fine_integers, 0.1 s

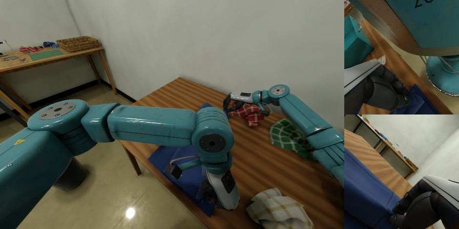R 658 -373 58, 26 27 -93, 65 66 37, 1, tips 16 31 124, 21 47 125, 8 47 125. L 286 -121 94, 21 17 -96, 76 60 27, 0, tips 14 -42 125, 20 -56 126, 5 -57 124. Base. Head -9 43. Camera 205 -12 481, 72 -11 -68, -15 -99 0
65807,-37327,5799,11240,27305,5300,108,1622,3104,12380,2075,4704,12455,775,4719,12538,28634,-12083,9378,13069,27065,3692,0,1433,-4222,12475,2008,-5583,12590,484,-5683,12444,0,0,0,-1503,7515

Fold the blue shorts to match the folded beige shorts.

65619,-37615,4512,10969,27027,6014,0,1844,6088,11176,1853,2725,11423,468,3733,11955,27977,-12714,6338,13269,26621,4152,0,1876,-7275,10936,1902,-3423,11634,498,-4837,12048,1,2,0,-1502,7518
